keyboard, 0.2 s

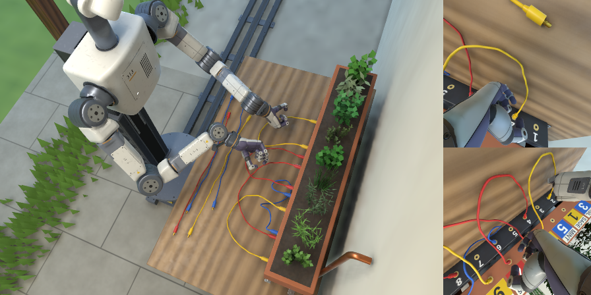R 25 1278 511, 48 21 -85, 72 45 52, 18, tips 16 23 106, 17 68 108, 7 43 75, -10 40 67, -21 39 60. L 151 1355 789, 85 32 42, 3 -83 56, 18, tips 17 -23 106, 17 -69 108, 6 -44 74, -10 -40 66, -21 -39 59. Base. Camera 1422, -9 90 42, 99 10 0

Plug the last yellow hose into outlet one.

R> a24 f8 s19 i2 e6 x1 thumb 1 2 0 index 1 -3 -1 middle 0 0 -1 ring 0 0 -1 L> a13 f1 w2 k1 q7 j2 x2 thumb 0 -2 -1 index 1 3 -1 middle 0 0 -1 ring 0 0 -1
